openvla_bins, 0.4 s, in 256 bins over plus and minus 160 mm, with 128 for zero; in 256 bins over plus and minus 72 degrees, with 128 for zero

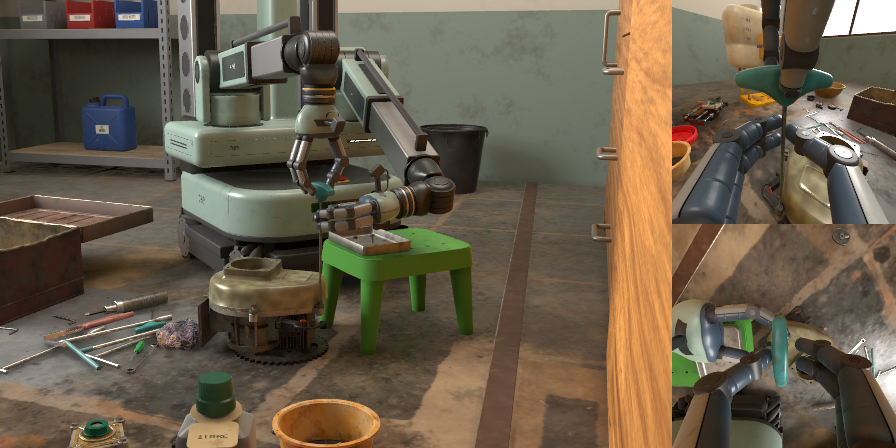R -31 -71 1504, 0 98 21, -85 11 -52, 25, tips 0 -22 145, 12 20 147, -12 20 146. L -24 -11 1521, -92 19 -35, -39 -19 90, 0, tips 0 9 145, 12 -8 147, -12 -9 147. Camera 585, 0 -98 -21

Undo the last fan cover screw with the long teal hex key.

128 128 128 128 128 128 31 128 130 128 128 122 128 128 122 128 128 128 128 128 128 128 11 128 134 130 128 122 129 128 122 130
